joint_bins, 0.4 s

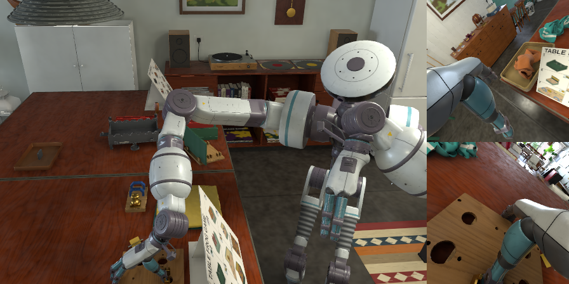R joints -39 127 39 92 62 -64 111, 790 -517 88, 0 0 -100, 49 -87 0, 119, tips 22 -25 145, 30 139 149, 6 137 151. L joints 115 29 -53 113 61 -114 66, 681 32 479, 0 0 -100, -100 0 0, 119, tips 22 14 152, 30 -130 154, 6 -130 154. Torso joints 417. Base. Camera 1475 44 1069, -81 -35 -47, -41 91 1

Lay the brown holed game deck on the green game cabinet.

151 120 128 137 137 116 112 255 127 126 127 128 128 128 128 128 128 128 128 128 128 128 128 128 255 128 128 128 128 128 128 128 128 128 128 128 128 128
